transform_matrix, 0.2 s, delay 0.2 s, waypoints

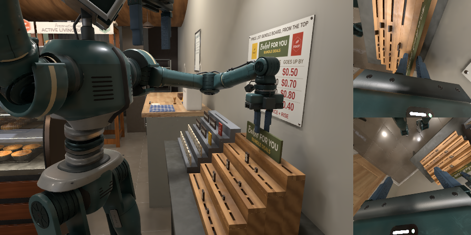R 301 -81 1343, 0 0 -100, 0 100 0, 110. L 519 260 1080, 0 0 -100, 87 50 0, 22. Base. Camera 571 -542 1288, -41 89 -22, 91 42 0
right matrix: -1.000 0.000 0.000 0.301 0.000 1.000 0.001 -0.081 0.000 0.001 -1.000 1.343; gripper: 0.110
left matrix: -0.500 0.866 0.002 0.519 0.866 0.500 -0.002 0.260 -0.003 0.001 -1.000 1.080; gripper: 0.022
base: 0.000 0.000 0.000

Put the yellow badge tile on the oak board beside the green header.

left matrix: -0.502 0.865 0.018 0.507 0.865 0.502 -0.005 0.271 -0.013 0.013 -1.000 1.104
